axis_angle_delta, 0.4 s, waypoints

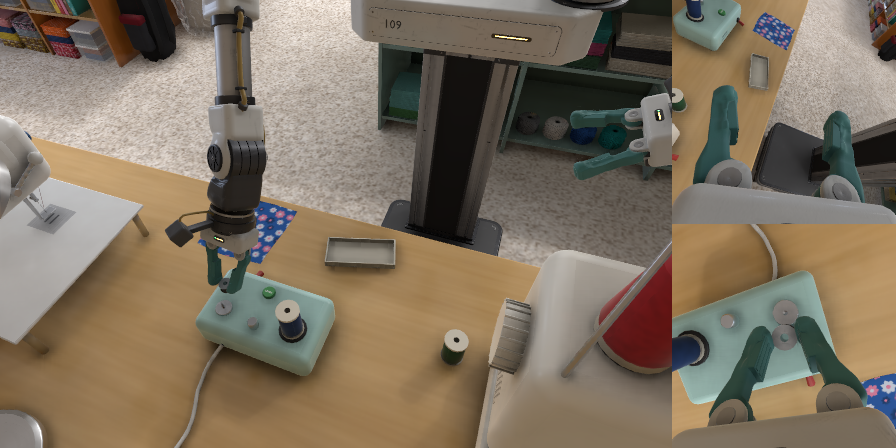R 627 -227 118, 51 -5 -86, -8 -100 1, 19. L 386 206 300, 7 -91 -42, -98 -14 14, 72. Camera 894 105 665, -59 -29 -75, -38 92 -7

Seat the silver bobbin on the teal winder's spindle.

right position: 2.0 -0.3 -1.1; rotation: 0.65 -0.74 -0.15 0.3; gripper: 0.9
left position: 0.0 0.0 0.0
